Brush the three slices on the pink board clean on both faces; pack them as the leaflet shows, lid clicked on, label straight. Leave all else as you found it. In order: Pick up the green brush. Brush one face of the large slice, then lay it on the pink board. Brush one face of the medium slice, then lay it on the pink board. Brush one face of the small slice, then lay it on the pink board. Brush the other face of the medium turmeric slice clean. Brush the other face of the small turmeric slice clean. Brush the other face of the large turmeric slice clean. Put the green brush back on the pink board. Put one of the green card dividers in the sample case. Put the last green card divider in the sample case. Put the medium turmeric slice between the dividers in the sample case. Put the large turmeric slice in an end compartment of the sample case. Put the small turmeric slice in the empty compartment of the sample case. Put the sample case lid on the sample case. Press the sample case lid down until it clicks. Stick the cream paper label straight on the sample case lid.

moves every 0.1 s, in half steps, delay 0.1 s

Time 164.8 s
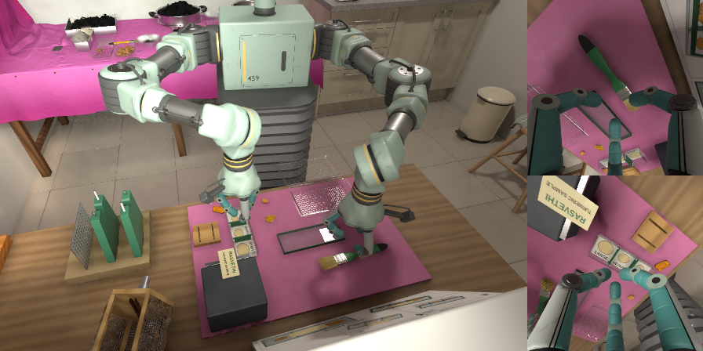C542 R486641376500600498470502595015t500485647i513508646m487508647e425579412 L552650364502600502521502402042t500529633i524485632m475485632e583585426

Rt500469506i527515506m473515506
Rt500449504i546526504m454526504
Rt500448498i549528498m451528497
Rt500461494i536521494m464521494
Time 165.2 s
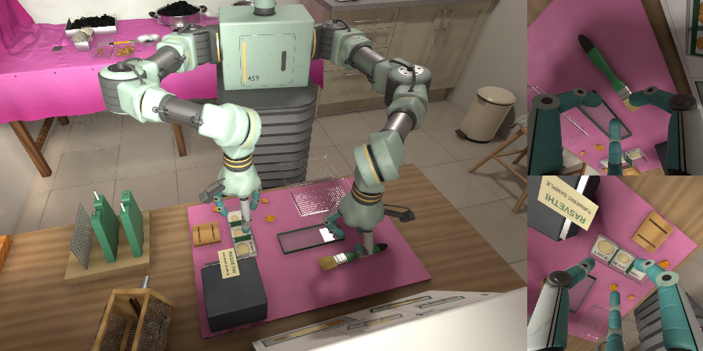C542 R486641376500600498470502595105t500439652i552530653m448530653e425579412 L552650364502600502521502402042t500529633i524485632m475485632e583585426

Rt500479494
Rt500491497
hold
hold
